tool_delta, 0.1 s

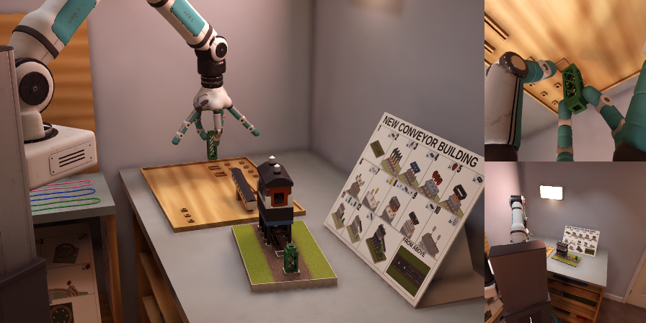R -89 532 1906, -1 100 8, -27 -8 96, 43, tips 0 -29 146, 112 -36 129, 18 23 146, -18 24 146, -113 -37 129. Base. Camera 661, -1 30 95, 100 2 0

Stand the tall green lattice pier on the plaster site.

R525444480501500502497t500500500i500500500m496499499r505499499l500500500 B500500500
